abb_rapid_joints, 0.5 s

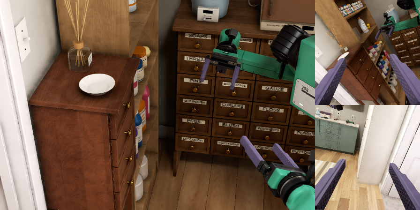R joints -46 2 67 119 -51 93 -92, 231 -317 148, 76 65 -7, 65 -75 14, 80. L joints 45 35 -14 94 134 -93 104, 429 59 254, -32 -95 -7, -85 32 -43, 80. Torso joints 773. Camera 1131 664 1016, -46 -67 -59, -82 57 0
T_ROB_R: MoveAbsJ [-46.1,2.0,67.0,119.0,-51.1,93.2,-91.8], vmax, fine, tool0;
T_ROB_R: g_MoveTo 80.0;
T_ROB_L: MoveAbsJ [45.0,34.6,-13.5,94.3,133.5,-93.3,103.7], vmax, fine, tool0;
T_ROB_L: g_MoveTo 80.0;
Set_torso [772.9];

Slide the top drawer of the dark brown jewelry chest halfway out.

T_ROB_R: MoveAbsJ [-46.8,-0.7,67.1,120.8,-55.1,81.7,-82.0], vmax, fine, tool0;
